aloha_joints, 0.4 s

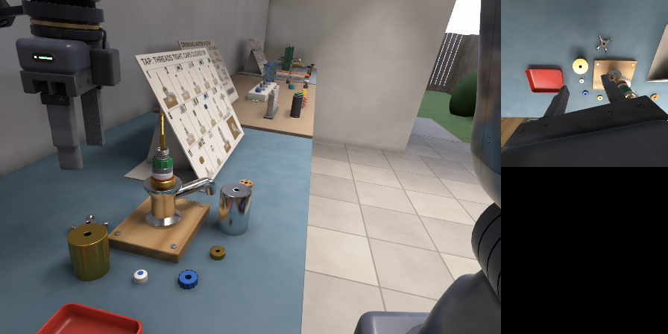R joints 21 32 70 0 78 -24, 518 -178 1044, 0 0 -100, 4 -100 0, 64. Torso joints 488. Camera 353 172 1194, -10 -90 -42, -99 6 11
[0.370, 0.561, 1.220, -0.004, 1.361, -0.413, 0.58, 0.488]

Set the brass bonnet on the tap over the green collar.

[0.345, 0.638, 1.301, -0.007, 1.209, -0.658, 0.58, 0.488]
